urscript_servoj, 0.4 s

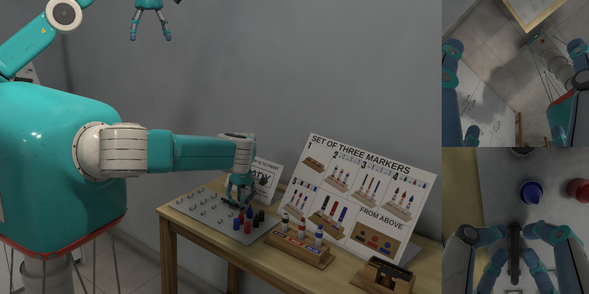R joints 70 30 -75 47 83 -75 -99, 587 -236 41, -1 0 -100, -63 78 0, 26, tips 0 -20 123, 20 0 123, 0 20 123, -20 0 123. L joints 139 13 -136 18 -12 116 -61, 476 51 578, 0 0 -100, 0 -100 0, 126, tips 0 73 123, 73 0 123, 0 -73 123, -73 0 123. Torso joints 493. Base. Camera -488 -851 751, 77 51 -38, 56 -83 3
servoj([1.2187, 0.5279, -1.3113, 0.8280, 1.4552, -1.3046, -1.7205]) # right
rq_move(202) # right
set_thumb([0.000, -0.020, 0.123]) # right
set_index([0.020, 0.000, 0.123]) # right
set_middle([0.000, 0.020, 0.123]) # right
set_ring([-0.020, 0.000, 0.123]) # right
servoj([2.4267, 0.2216, -2.3819, 0.3058, -0.2057, 2.0312, -1.0634]) # left
rq_move(0) # left
set_thumb([0.000, 0.073, 0.123]) # left
set_index([0.073, 0.000, 0.123]) # left
set_middle([0.000, -0.073, 0.123]) # left
set_ring([-0.073, 0.000, 0.123]) # left
set_torso([0.493])
set_base([0.000, 0.000, 0.0000])

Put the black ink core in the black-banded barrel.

servoj([1.1983, 0.4970, -1.3118, 0.7761, 1.4444, -1.2783, -1.7461]) # right
set_index([0.019, 0.000, 0.123]) # right
servoj([2.4272, 0.2220, -2.3819, 0.3072, -0.2055, 2.0307, -1.0632]) # left
